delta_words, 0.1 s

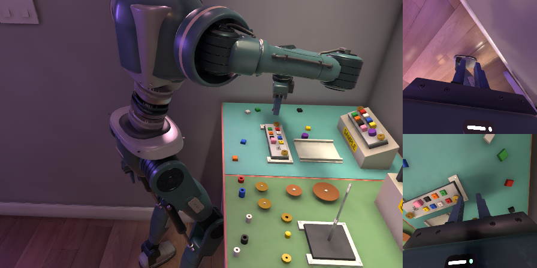R 284 585 1002, 0 100 -1, 19 1 98, 28. L -304 1051 1117, -1 100 -3, 84 3 55, 21. Base. Camera 1454, 1 57 82, 100 -1 0

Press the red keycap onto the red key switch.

R right 3 away 16 ccw 9 L right 0 B500500500
